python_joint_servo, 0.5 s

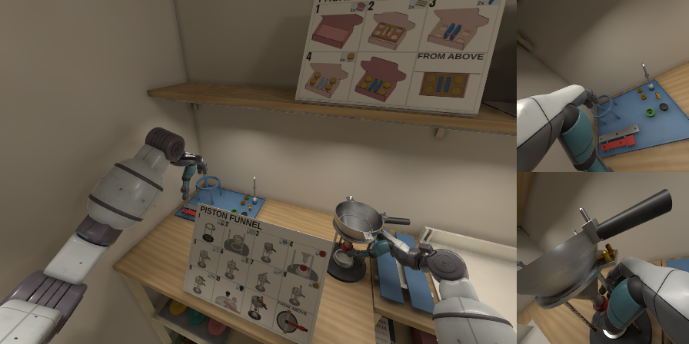R joints 16 25 9 98 79 -64 16, 649 -269 93, 3 88 -47, 100 -4 0, 40, tips 22 28 154, 30 88 155, 6 88 155. L joints 52 36 -21 97 34 -89 18, 781 331 227, -1 7 -100, -100 3 1, 119, tips 22 30 142, 30 -146 143, 5 -146 144. Torso joints 553. Base. Camera 140 9 696, 85 9 -52, 10 -99 0
right.servo_j([0.285, 0.439, 0.155, 1.718, 1.375, -1.125, 0.272])
right.gripper.move(0.040)
right.move_thumb(0.022, 0.028, 0.154)
right.move_index(0.030, 0.088, 0.155)
right.move_middle(0.006, 0.088, 0.155)
left.servo_j([0.914, 0.628, -0.371, 1.695, 0.585, -1.556, 0.310])
left.gripper.move(0.119)
left.move_thumb(0.022, 0.030, 0.142)
left.move_index(0.030, -0.146, 0.143)
left.move_middle(0.005, -0.146, 0.144)
torso.move(0.553)
base.move(0.000, 0.000, 0.000)

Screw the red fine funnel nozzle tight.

right.servo_j([0.096, 0.200, 0.195, 2.040, 0.610, -0.850, 0.887])
right.move_index(0.029, 0.088, 0.155)
right.move_middle(0.006, 0.088, 0.154)
left.servo_j([0.918, 0.629, -0.370, 1.696, 0.585, -1.557, 0.310])
left.move_thumb(0.021, 0.030, 0.141)
torso.move(0.552)
